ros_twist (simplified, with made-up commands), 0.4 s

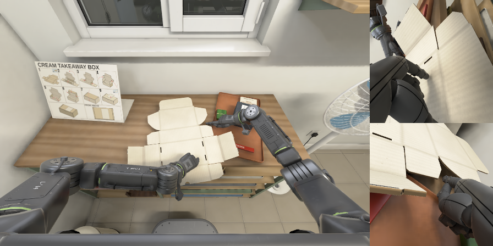R 577 -193 778, 4 9 -99, 41 91 10, 0, tips 22 83 66, 23 121 82, 5 37 63, -8 34 56, -18 33 50. L 384 -17 783, 43 9 -90, -47 87 -13, 60, tips 11 10 103, 13 -89 104, 5 -36 62, -9 -34 55, -18 -33 50. Base. Head 0 52. Camera 130 0 1404, 62 0 -78, 0 -100 0

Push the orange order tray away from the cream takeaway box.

right_twist: {linear: {x: -0.057, y: -0.111, z: 0.086}, angular: {x: 0.00, y: 0.00, z: 0.00}}
right_gripper: {position: 0.000}
right_thumb: {thumb_x: 0.000, thumb_y: 0.000, thumb_z: 0.000}
right_index: {index_x: 0.000, index_y: 0.000, index_z: 0.000}
right_middle: {middle_x: 0.000, middle_y: 0.000, middle_z: 0.000}
right_ring: {ring_x: 0.000, ring_y: 0.000, ring_z: 0.000}
right_little: {little_x: 0.000, little_y: 0.000, little_z: 0.000}
left_twist: {linear: {x: 0.000, y: -0.001, z: 0.000}, angular: {x: 0.00, y: 0.00, z: 0.00}}
left_gripper: {position: 0.061}
left_thumb: {thumb_x: 0.001, thumb_y: 0.003, thumb_z: -0.001}
left_index: {index_x: 0.000, index_y: 0.000, index_z: 0.000}
left_middle: {middle_x: 0.000, middle_y: 0.000, middle_z: 0.000}
left_ring: {ring_x: 0.000, ring_y: 0.000, ring_z: 0.000}
left_little: {little_x: 0.000, little_y: 0.000, little_z: 0.000}
cmd_vel: {linear: {x: 0.000, y: 0.000}, angular: {z: 0.000}}
head: {pan: 0.00, tilt: 0.00}
